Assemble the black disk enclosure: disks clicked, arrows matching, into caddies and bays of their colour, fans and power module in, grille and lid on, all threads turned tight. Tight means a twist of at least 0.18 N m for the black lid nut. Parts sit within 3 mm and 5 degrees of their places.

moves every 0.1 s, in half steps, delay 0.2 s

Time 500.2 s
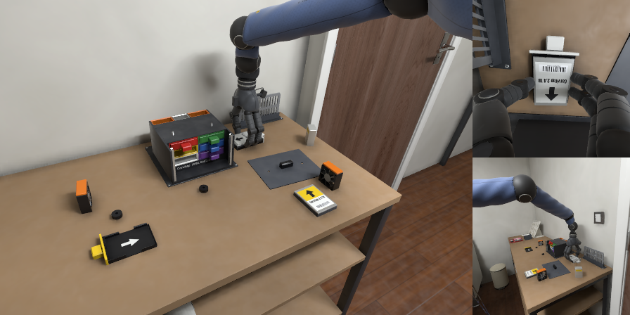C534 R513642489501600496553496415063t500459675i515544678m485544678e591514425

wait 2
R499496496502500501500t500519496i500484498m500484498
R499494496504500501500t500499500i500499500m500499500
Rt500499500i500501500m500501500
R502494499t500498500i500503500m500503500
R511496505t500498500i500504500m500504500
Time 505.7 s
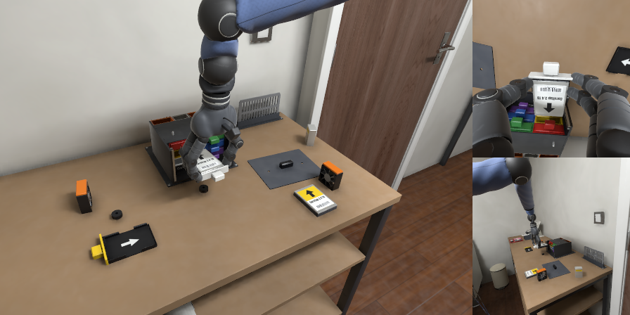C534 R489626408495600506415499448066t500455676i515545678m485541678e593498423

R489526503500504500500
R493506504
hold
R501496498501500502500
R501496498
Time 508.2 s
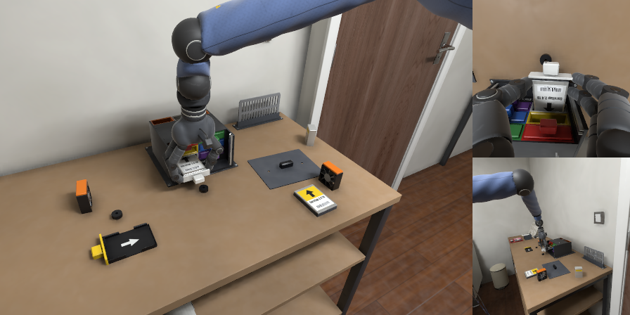C534 R477633425496599511412502452071t500452676i515548678m485543678e580504421

R501498498t500492500i500508500m500511500
Ri500505500
Ri500503500
hold
R502498494
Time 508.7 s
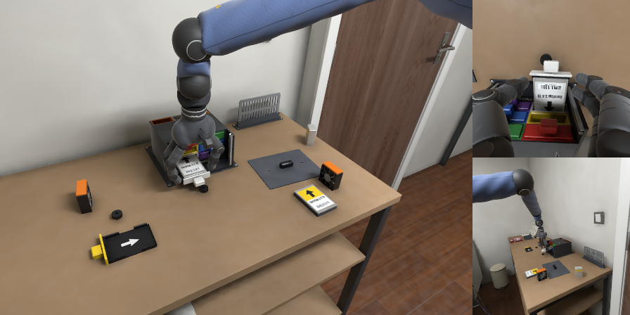C534 R477633425496599511412501452087t500445676i515554678m485554678e581504421

R507498483499500498500
R515498469497500497500
R529498446495500497500
R541500430491500495500e521504508
R544502437491500495500e523504508
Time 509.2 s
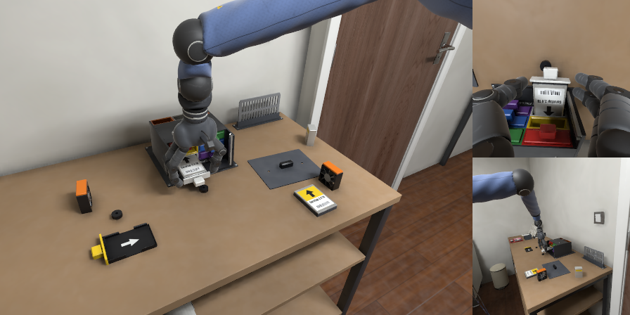C534 R481633417498600508412502452087t500444676i515554678m485554678e582505422

R544504460491500495500e527508509
R552512493493498496500e542512513
R559514520494498498500e552510514
R549512532494498498500
R531506533
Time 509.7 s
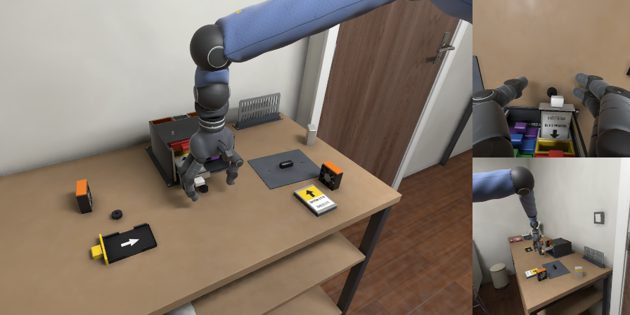C534 R493635413500600502413501451087t500444676i515554678m485554678e592505424

R503500534501500502500
R484494537505500503500
R473492549512500507500
R465492563520502511500e492496498
R465498563522502512500m500500501
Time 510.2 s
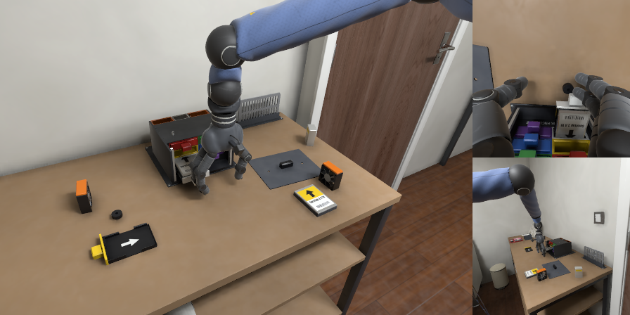C534 R494636423497600504414500450088t500444676i515554678m485555678e596506425

R467498555520502510500
R475498539513502506500
R480496528
R484496523
R487496519
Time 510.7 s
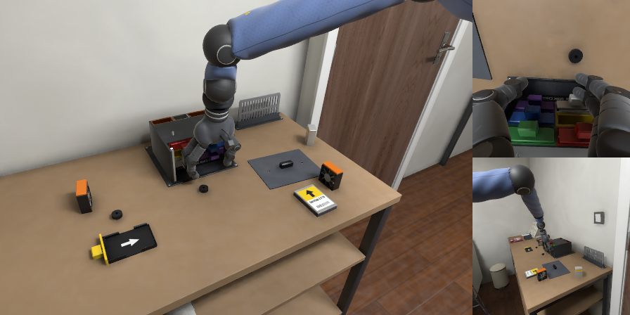C534 R487636437491598516413500450088t500444676i515554678m485555678e594506425

hold
R492496514
hold
hold
hold
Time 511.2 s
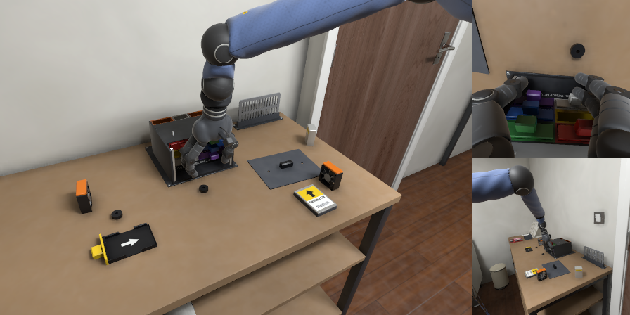C534 R486636438490598516415500447087t500444676i515554678m485554678e593506425

R498496499t500492501i500508500m500509500
R509494484t500489501i500512500m500515500e506498502
R522486458t500490500i500510500m500517499e518488503
R538478436m500512499e530484504
R559476435498502499500m500501500e550486507
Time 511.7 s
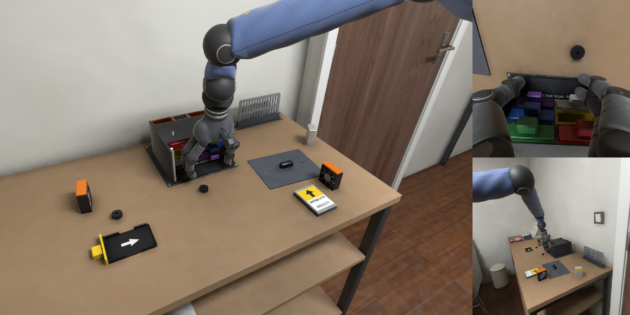C534 R489635433490598517413500450110t500434677i515564678m485568678e595505425

R576480450496502499500m500497500e566488509
R590488464493502496500m500496500
R601494471491500495500
R604494474489500495500
R604494474489500495500
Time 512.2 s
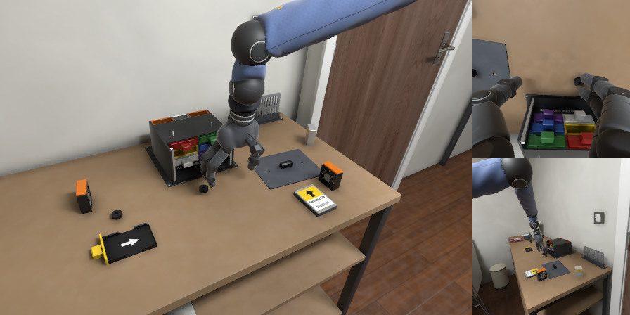C534 R511632422492599513413499451110t500433676i515565678m485566678e613502427

R602494473491500495500e591496500
R605494472491500495500e594496496
R605494472489500493500e590500495
R604496474489500493500e593504492
R600496475491500495500e592504487
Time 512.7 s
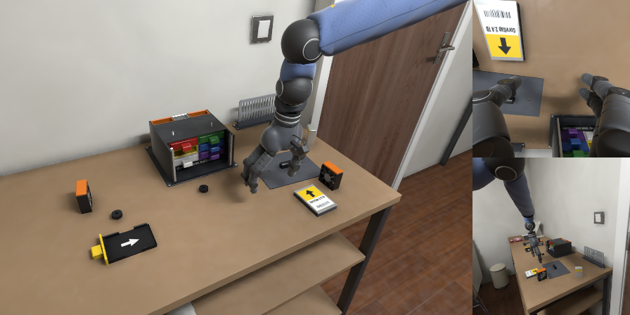C534 R539630415495600504413498451110t500433676i515565678m485566678e638501427

R594496475491500495500e591504485
R572494480493500496500
R545498485
R519498493
R505498497499500498500
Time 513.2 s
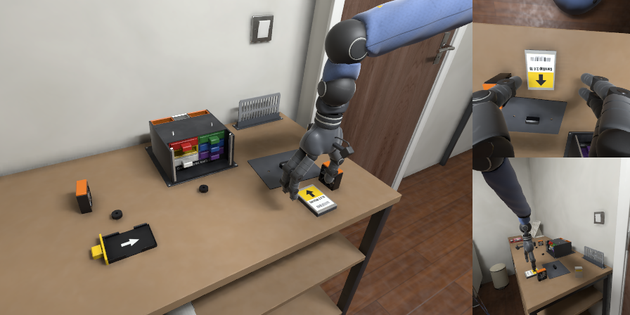C534 R558630410497600499413497451110t500433676i515565678m485566678e658501423

hold
hold
R499506498501498498500
R499520498
R499538498501496498500
